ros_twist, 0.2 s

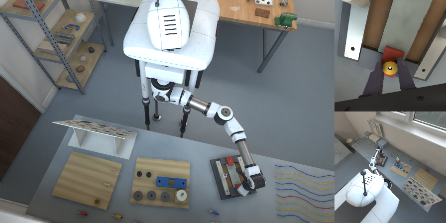R 615 547 66, 0 0 -100, -82 57 0, 24. Base. Camera 888 141 1284, -48 -8 -87, -22 98 3

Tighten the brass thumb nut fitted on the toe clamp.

twist: {linear: {x: 0.001, y: 0.000, z: 0.005}, angular: {x: 0.00, y: -0.03, z: -0.69}}
gripper: {position: 0.034}
cmd_vel: {linear: {x: 0.000, y: 0.000}, angular: {z: 0.00}}
